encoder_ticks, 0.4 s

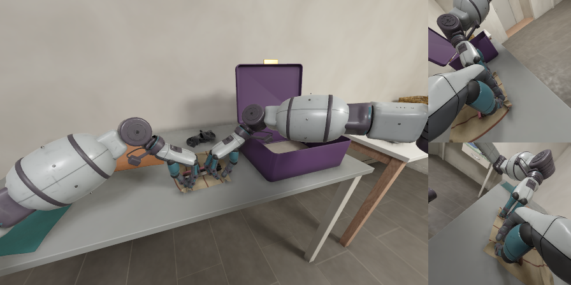R joints -40 125 71 98 134 -56 -64, 733 -186 820, 0 9 -100, -2 100 9, 11, tips 23 47 149, 29 75 152, 6 82 152. L joints 107 33 -64 101 93 -70 -27, 715 -50 823, 0 -8 -100, -2 100 -8, 0, tips 20 -54 151, 30 -66 154, 6 -61 152. Torso joints 240. Base. Head -16 28. Camera 278 -25 1215, 85 -24 -47, -28 -96 0
1598,3472,2857,3164,3569,1408,1316,11,23,47,149,29,75,152,6,82,152,3269,2419,1324,3201,3110,1251,1740,0,20,-54,151,30,-66,154,6,-61,152,240,0,0,2048,1865,2364

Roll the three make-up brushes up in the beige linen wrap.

1593,3473,2856,3162,3570,1412,1311,29,22,33,153,30,83,155,6,84,154,3269,2417,1323,3199,3110,1251,1739,0,24,-72,143,29,-50,147,7,-59,151,240,0,0,2048,1865,2364
